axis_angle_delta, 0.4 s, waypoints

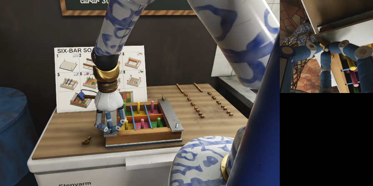R 324 335 941, 0 0 -100, 68 -73 0, 9, tips 0 -15 145, 11 7 144, -9 4 143. Base. Camera -184 301 1336, 88 -11 -46, -12 -99 1

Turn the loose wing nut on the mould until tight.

position: 0.0 0.2 -0.2; rotation: 0.00 0.00 -1.00 52.5; gripper: 0.0; thumb: 0.0 0.3 -0.1; index: -0.3 -0.3 -0.1; middle: 0.1 0.1 0.0
base: 0.0 0.0 0.0
